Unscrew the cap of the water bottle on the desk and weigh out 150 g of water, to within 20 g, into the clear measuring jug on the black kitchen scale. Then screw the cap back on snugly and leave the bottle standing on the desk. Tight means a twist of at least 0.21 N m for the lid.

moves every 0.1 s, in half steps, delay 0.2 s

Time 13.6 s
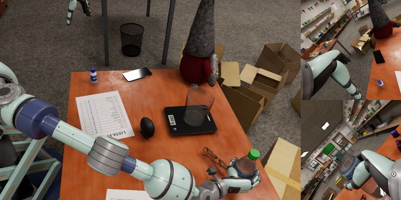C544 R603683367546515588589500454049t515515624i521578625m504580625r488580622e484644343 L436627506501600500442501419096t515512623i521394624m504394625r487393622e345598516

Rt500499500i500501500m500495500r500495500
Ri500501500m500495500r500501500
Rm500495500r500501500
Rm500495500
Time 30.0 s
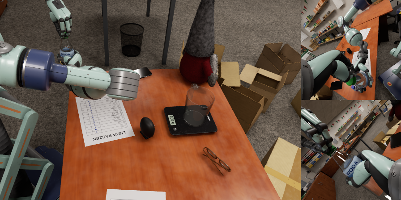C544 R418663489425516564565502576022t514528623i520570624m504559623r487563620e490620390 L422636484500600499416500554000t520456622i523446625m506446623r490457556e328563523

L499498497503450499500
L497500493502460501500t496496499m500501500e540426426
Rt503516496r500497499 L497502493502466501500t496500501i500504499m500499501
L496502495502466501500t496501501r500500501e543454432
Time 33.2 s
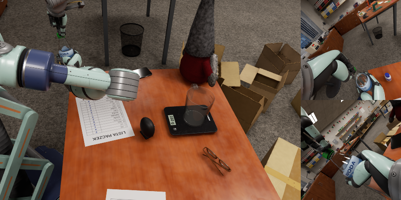C544 R418663489425516564565501576021t516527623i521568624m505559623r487561620e490620390 L422634484500600500543501410000t515459623i523449625m506449624r490458560e368562502

Rr500498499 L501466496501528498500t500531501i501466501m500473501r500501505e478468497
L499468494501528498500t500526500i500478499m500480500r500501504e478476500
L499472494500526500500t500514499i499487498m500484499r500500502e480490508
L499476497498520499500r500500501e485498512
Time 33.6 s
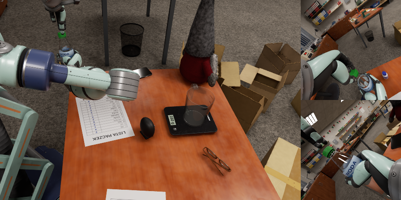C544 R418663488425516564565500576021t517527623i521567623m504559623r487561620e490620390 L423628484500600501524500403044t515483625i525422628m507426626r490460565e362555501

Rt503517496m500500501 L499486497500512500500
hold
hold
L498498496
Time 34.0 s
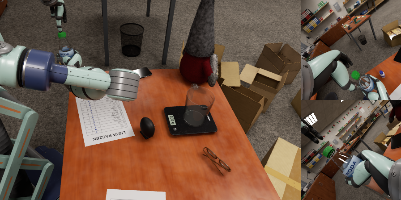C544 R418663489425516564565501576021t517527623i521567623m504559624r487560620e490620390 L423624484500600500512500401061t515491625i524415626m507415625r490460566e360553502

L498498496498504499500t500502500i500499500m500499500
R496498499502500501500 L497498498498528499500i500498500m500498500
R496496499505500503500 L497498498500558500500t500502500
R494494501511500505500t502518495i500489498 L497498498500582500500
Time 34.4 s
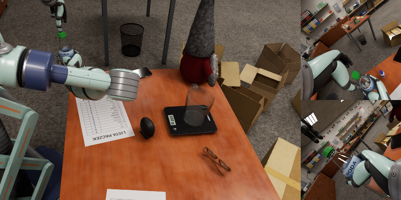C544 R418663488425516564565501576021t516527623i521567623m504559624r487560620e490621390 L423624484500600500508500400063t515492625i524414626m507415625r490460566e359554503

R494494501514500507500 L497498498500596500500e433524561
R493496503513500509500 L497500498500602500500
R493494503513500509500 L497500498500604500500
R496494502513500509500 L498500499498602499500e416556564
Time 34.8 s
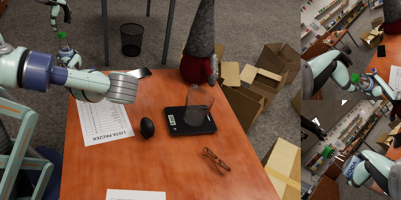C544 R418662489425508565565498576021t515527623i521568624m504559624r487561620e489624390 L423624484500600500459500409065t515493625i524413626m507413625r490460566e350555510

R494494501513500509500 L498498499498598499500e425548548
R494494501512500508500 L499498497498592499500
R494494498510500507500 L498498496498582499500e459550533
R497496498507500504500 L499500497498576499500
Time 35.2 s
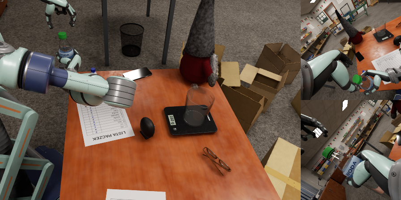C544 R417661490424495565565495576021t515527622i521568624m504559624r487561620e487630391 L423624484500600500405500469065t515493625i524413626m507413625r490460566e330565523

R497498498505500503500 L499500497501574498500
R497498501503500502500 L499500497501576498500e506588528
L498498496500578500500e526618527
L498500496499580502500e545636518
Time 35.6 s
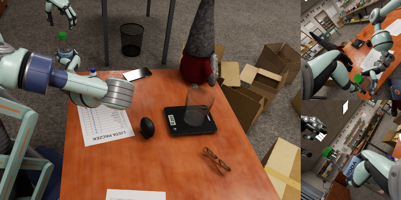C544 R417661490425489565566494575021t515527622i521568624m504559624r487561620e486632392 L423624484500600500401500517065t515493625i524413626m507413625r490460566e326571527

R497496498500500500500 L498500496500584500500e563634503
L498500496500582500500
L496500495500572500500
L499498494501546498500
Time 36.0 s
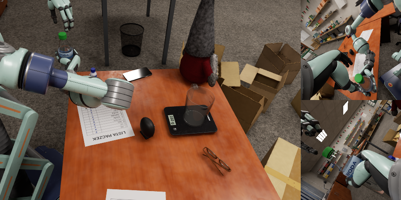C544 R416661491425487565566494575021t515527622i521568624m504559624r487561620e486632392 L423624484500600500432501573065t515493625i524413626m507413625r490460566e336598530

hold
hold
L497498498
L497498498500504500500t500499500m500502500
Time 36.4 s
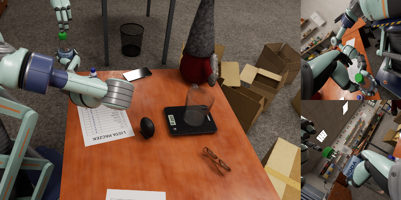C544 R416661490425487565566494575021t515527622i521568624m504559624r487561620e486632392 L423624484501600500455501589065t515493625i524413626m507413625r490460566e340600529

R499498497 L498498496500526500500t500495500i500503500m500505500
L498500496500552500500
L499500494500574500500t500496500i500504500m500504500
L501498496500586500500t500497500i500504500e579496464
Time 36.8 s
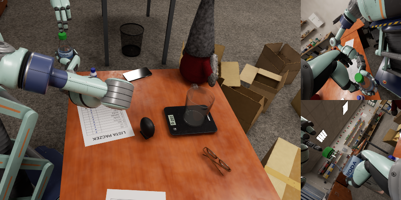C544 R416661490425487565566494575021t515527622i521568624m504559624r487561620e486632392 L423624484501600500461500592063t515492625i524414626m507415625r490460566e342601528

L499498494500592500500t500499500i499500500e578466458
L498496496501592498500t500491499i499504499m500505499r500500498e569440457
R497494498501500498500 L498494496501586498500t500501500i500500499m500501500r499500500e562430455
L497498498501574498500t500494500i500504500m500503500r500500499e549442458
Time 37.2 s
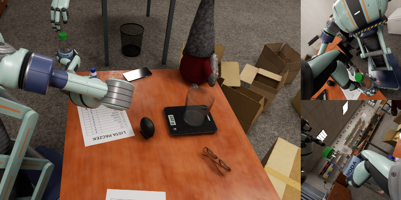C544 R417661490425487565566494575021t515527622i521568624m504559624r487561620e486633392 L423625484500600499527501596054t515487625i524417626m507419625r490460566e358595520

L494518498501552498500t500503500i500500501m500498500r500500501e537468469
L494536498500532500500e524498482
L493546500500522500500i500499500e517514489
L496544499500518500500t500499500i500502499m500502500e518508488
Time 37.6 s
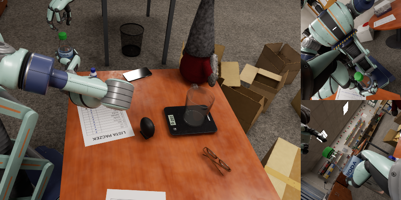C544 R416661490425487565566493575021t515527622i521568624m504559624r487561620e486633392 L423627484500600500568500574049t515484624i523420626m507421625r490460565e364586515

L495538497501514498500t500495500m500502500
L495524497501510498500t500499500i500501500m500501500
Rt504517496i499489498m501499499r501497499 L495512497t500497500i500501500m500501500
L497504498500502500500t500501500
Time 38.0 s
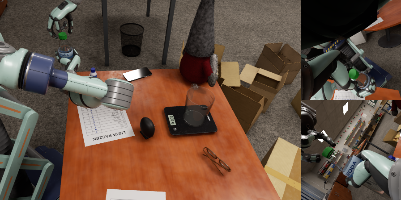C544 R416661491425487565566493575021t515527622i521568624m504559624r487561620e486633392 L422636484500600500576500565047t515484624i523422625m507422625r490460566e365587514

hold
Lt500499500i500501500m500501500
Lt500495500i500504500m500504500
Lm500504500
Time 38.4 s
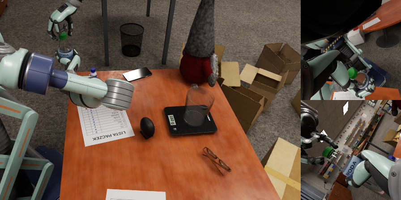C544 R416661491425487565566493575021t516527623i521568624m505559623r488560619e486633392 L422637485500600499577500563047t515484624i523422625m507423625r490460566e365587514

Lt500496500i500504500m500504500
Lt500496500i500504500m500504500
Rt503517496m500501501 Li500504500m500504500
Lt500496500i500504500m500504500
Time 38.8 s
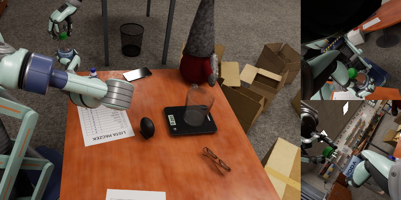C544 R416661491425487565566493575021t516527623i521568624m505559623r488560619e486633392 L422637485500600499577500563037t515479624i523427625m507427625r490460566e365587514

Lt500496500i500504500m500504500
Rm499498498r500498499 L497498498t500496500i500504500m500504500
Lt500501500i500504500m500504500
Lt500499500i500499500m499500500
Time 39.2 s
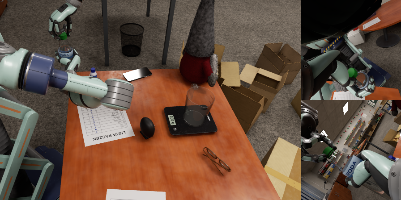C544 R416661491425487565566493575022t516527623i521568624m505560624r488560619e486633392 L422637485500600499577500563028t515475624i523432625m507432625r490460566e365587514

Lt501486496i500504498m499504498r500500499
Lt502473492i499510497m499510496r500500497
Lt503468488i498515496m500514494
Li498515496m500515494r500500497
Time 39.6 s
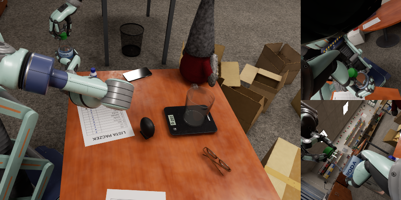C544 R416661491425487565566493575021t515527623i521568624m504558622r488560619e486633392 L422637485500600499577500563025t515473624i524433625m506433625r490460565e365587514

Li498516495r500500497
Lm499516494
Lt504470488r500500497
hold
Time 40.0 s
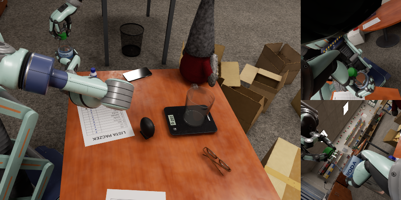C544 R416661491425487565566493575021t515527623i521568624m504558622r488560619e486633392 L422637485500600499577500563023t515472624i524434625m506434625r490460561e365587514

L498498496500498500500r500499497
L498498496500484500500
L497498498500468500500
L496498499500456500500r500499499e480508516
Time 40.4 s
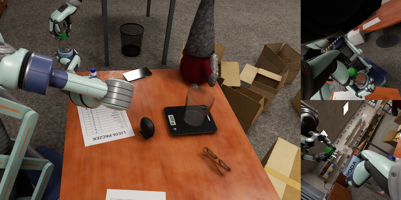C544 R416661490425487565566493575021t515527623i521568624m504558622r488560619e486633392 L422637485500600499576500565023t515472624i525434625m505434625r490459558e365588515

L495498497500448500500
L496498495501450498500
L498498496500460500500t512470488m500516493r500499499e479504513
R498498496498502499500 L497496498500476500500
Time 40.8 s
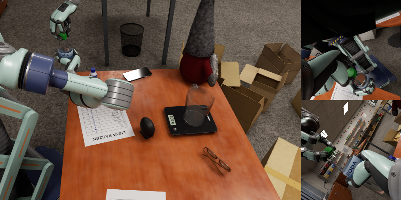C544 R416661491425487564565493575021t515527623i521568624m504558622r488560619e486632392 L422637485500600499552500586022t508471623i525435625m505434625r490458557e358588520

hold
L498498496t515470488i496513496
L499498497500498500500t516469488m499517492
Rt502517496r500499500
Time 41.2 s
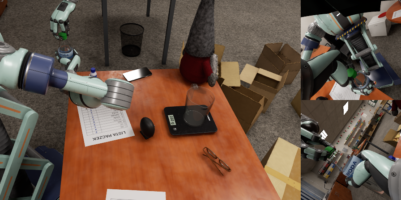C544 R416661490425487564565493575021t516527623i521568624m504558622r488560619e486632392 L422637485500600499540500592022t508471623i525436624m506433625r490457556e356587521

L498498496501494498500t518469487
L498498496501480498500
L497498498500468500500
L497498498500474500500
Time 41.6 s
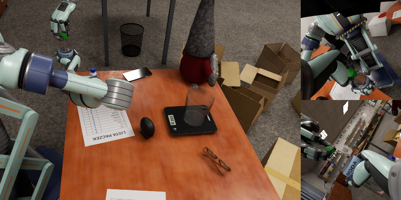C544 R416661490424487564565494576021t515527623i521568624m504558622r488561619e486632392 L422637485500600499539500592022t508471623i524436625m505433625r490457556e355587521

Lt518469487i497514495
hold
hold
L497498498500482500500t503472489i498516495m501511495
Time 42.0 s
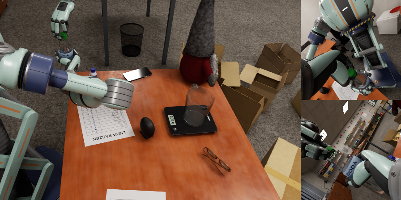C544 R416661490424488564565494576021t515527623i521568624m504558622r487561620e486632392 L422637485500600499525500597023t517472624i523434625m505434624r490457556e352587523

R498498499500502500500 L494498498500466500500t494479493i499513496m501506498
L494496498502448501500t491482495i500511497m501504499e467494514
L495496497502432501500t491483495m501504499
L498496496502414501500t493483495e439482519
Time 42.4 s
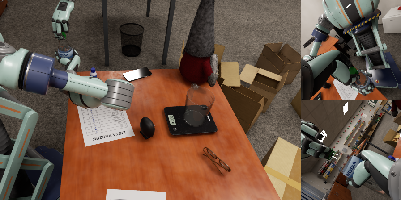C544 R416661490425488565566493575021t514527623i521568624m504558622r487561620e486633392 L422637485500600499513501599021t528471624i522433625m505438623r490457556e349587524

L497496498501404498500t496484495i498510497e432468515
L495496497501404498500m500507497
L495498497500410500500t502485496i498508498e457440493
L498496496500420500500t502485496
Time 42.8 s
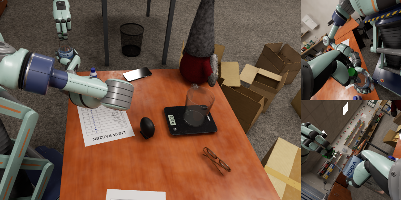C544 R417661491425487565566493575021t514527623i520568624m504558622r487561620e486633392 L422637485500600500449500586024t516473624i523433625m506434625r490457556e332577528

L499496494501432498500m500507498
L499496494501438498500t501485496i499507498m500506498e506418458
R498496496 L499496494500442500500
L499496494500452500500e532416435
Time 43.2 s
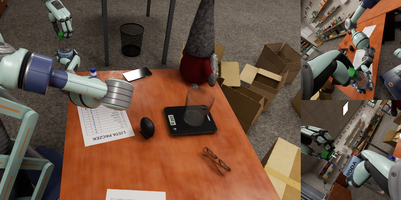C544 R416661491425487565566494575021t514527623i520568624m504558622r487561620e486633392 L422637484500600500412500547024t517473624i523433625m506434625r490457556e328558520

L498498492500462500500
L498498492502466501500
L498500492502468501500e540460440
L496502492500468500500e532482463
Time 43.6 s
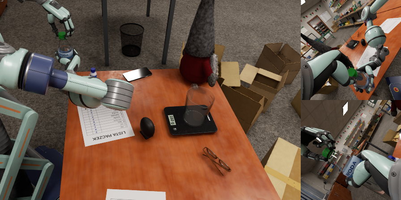C544 R416661490425487565566494575021t515527623i520568624m504558622r487560619e486633392 L422636484500600499401500516024t516473624i523434625m506434625r490457556e334537502

L496502492498468499500e517506499
L496498495498464499500e510524528
L497500498500448500500t501486497
L499498497500432500500
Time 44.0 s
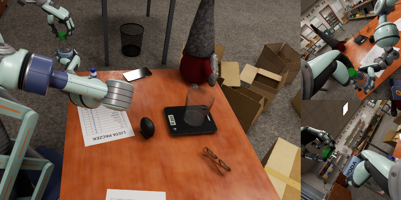C544 R417660490425487565566494575021t515527623i521568624m504558622r487560619e486633392 L422636484500600500400500497025t516473624i523434625m506434625r490457556e336534497

L500498493500420500500
L500496493502410501500e562514483
L500496493502400501500e570544511
L499498497500396500500e574568530
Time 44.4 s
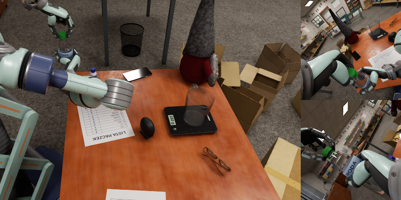C544 R416661491425488565566494575021t515527623i521568624m504558622r487560619e486633392 L422636484500600499412500453025t515473625i523434625m506434625r490457556e340535497

L498498499500396500500
L499498497499396502500e576548491
L500496493500394500500e575576514
L500498493500394500500e569612544
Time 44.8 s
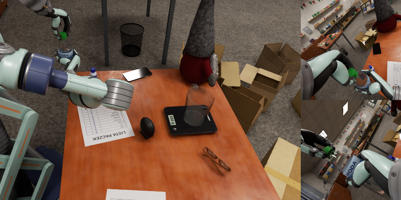C544 R416661491425488565566494575021t515527623i521568624m504558622r487560619e486633392 L422636485501600500475500403025t515473625i523434625m506434625r490457556e357544495

L498500499499396502500e562630548
L496500502499394502500e552622537
L496500499499404502500e536544493
L497498493499420502500e525452437
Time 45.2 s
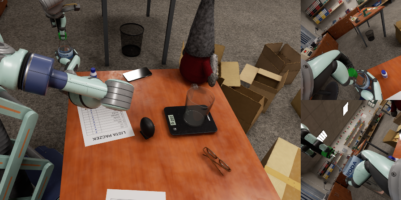C544 R416661490425487565566494575021t515527623i521568624m504558622r488560619e486633392 L422636484501600500548500412025t515473625i523434625m506434625r490457556e369566502

L500492493501444498500e518424418
L501486496502470497500e513458448
L498488499
hold
